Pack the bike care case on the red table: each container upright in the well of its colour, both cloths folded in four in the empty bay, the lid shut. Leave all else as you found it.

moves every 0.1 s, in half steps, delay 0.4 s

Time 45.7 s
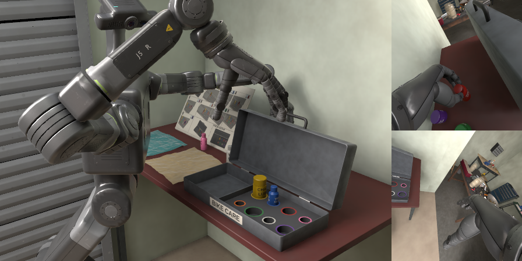C520 R526561446500600500600500503096t515488623i521606624m504606625r487607622l472604602e442558423 L577640652485597482422500562019t514470624i524437625m506436625r490458557l478459551e493601676

L402472526502490500500
L398476512500488500500
L400482490500486500500
L406490466500484500500
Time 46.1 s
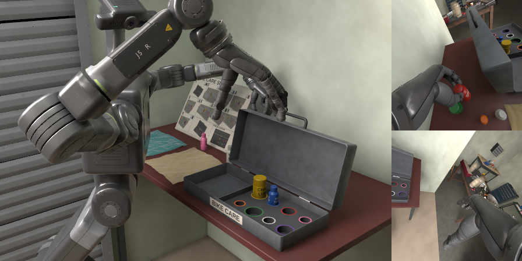C520 R525560446500600500600500503096t515488623i521606624m504606625r487607622l472604602e442558423 L561632661487597480417500556018t514470624i524437626m506436625r490457556l478458551e473596688

L416496442500484502500e408452496
L428498424500484502500e424464492
L436498416500484500500t502486496i498509497
L448500410498484500500
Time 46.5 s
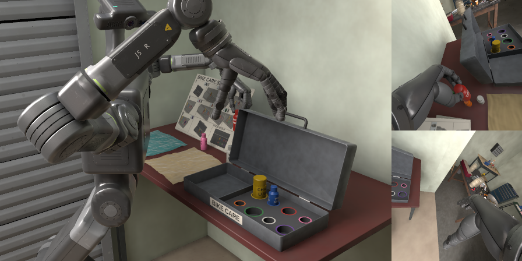C520 R525560446500600500600500503096t515488623i521606624m504606625r487607622l472604602e442558423 L540627664489598481413500549018t514470624i524437626m506436625r490457556l478458551e449586693

L468502402498484502500
L492500398500484502500
L514500396500486500500
L530502398500488500500
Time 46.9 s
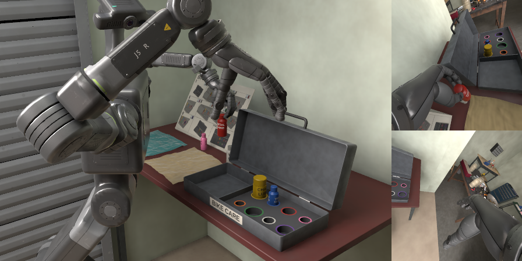C520 R525560446500600500600500503096t515488623i521606624m504606625r487607622l472604602e442558423 L524626649492598480407500537018t514470624i524437626m506436625r490457556l478458551e432577691

L540502402500490500500
L544500404500490500500
L546500402500490500500
L550502404500490500500e652566442
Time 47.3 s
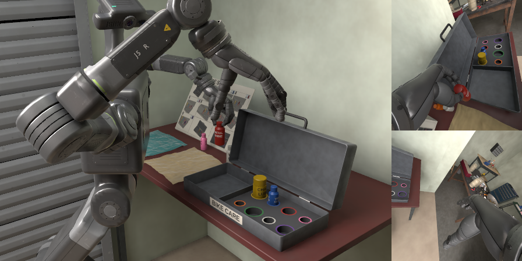C520 R525560446500600500600500503096t515488623i521606624m504606625r487607622l472604602e442558423 L520627628494598479404500527018t514470624i524437625m506436625r490457556l478458551e438579692

L556502406500490500500e642550430
L558502408500492498500e628536418
L558504410500492498500
L558504414500492500500
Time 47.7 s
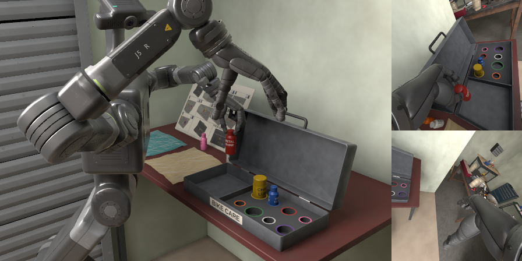C520 R525560446500600500600500503096t515488623i521606624m504606625r487607622l472604602e442558423 L529627607495598479402500520018t514470624i524437625m506436625r490457556l478458551e468597689

L560504414500492500500
L560504414500492500500
L560506414500492498500
L560508414500492498500
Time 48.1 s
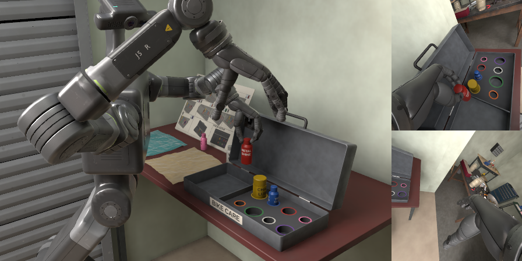C520 R525560446500600500600500503096t515488623i521606624m504606625r487607622l472604602e442558423 L543628585497598479401500513018t514470624i524437625m506436625r490457556l478458551e496606673

L560512418500492498500
L560528424500494500500e534502420
L558548438498496500500
L546564460498496498500
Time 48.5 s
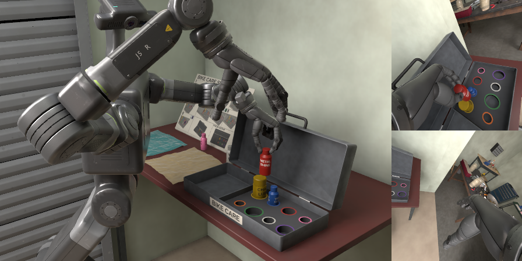C520 R526561445500600500600500503096t515488623i521606624m504606625r487607622l472604602e442558423 L556630566498598479400500507018t514470624i524437625m506436625r490457556l478458551e513609653

L526574482
L510564500
L502546506
L500528506
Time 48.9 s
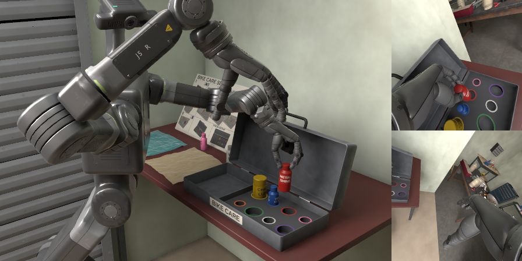C520 R526561445500600500600500503096t515488623i521606624m504606625r487607622l472604602e442557423 L569638550498598480400499503018t514470624i524437625m506436625r490457556l478458551e520610636

L500514504t502487497i498510497
L500504502
hold
hold
